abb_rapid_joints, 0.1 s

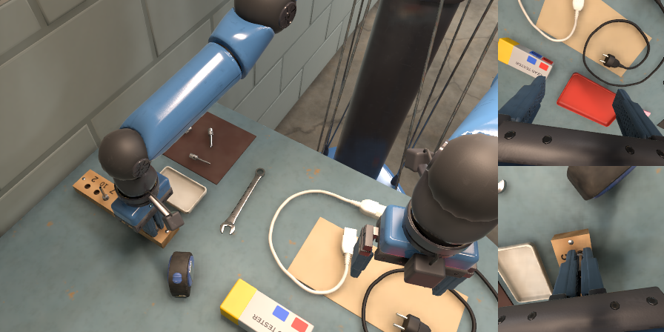R joints 29 20 58 0 -78 81, 486 -441 39, 0 0 -100, 94 -34 0, 9. L joints -28 33 72 0 -105 28, 562 -41 229, 0 0 -100, 0 100 0, 94. Torso joints 845. Base. Camera 799 -189 745, -57 -12 -82, -23 97 1
T_ROB_R: MoveAbsJ [29.1,20.2,58.4,0.0,-78.5,80.6], vmax, fine, tool0;
T_ROB_R: g_MoveTo 9.0;
T_ROB_L: MoveAbsJ [-28.1,33.3,71.8,0.0,-105.0,28.1], vmax, fine, tool0;
T_ROB_L: g_MoveTo 94.0;
Set_torso [845.0];
Set_base [0.0,0.0,0.0];

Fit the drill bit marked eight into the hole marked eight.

T_ROB_R: MoveAbsJ [29.3,19.3,62.3,0.0,-81.5,80.4], vmax, fine, tool0;
T_ROB_R: g_MoveTo 0.1;
T_ROB_L: MoveAbsJ [-28.1,33.2,71.9,0.0,-105.1,28.1], vmax, fine, tool0;
Set_base [0.1,0.2,0.0];
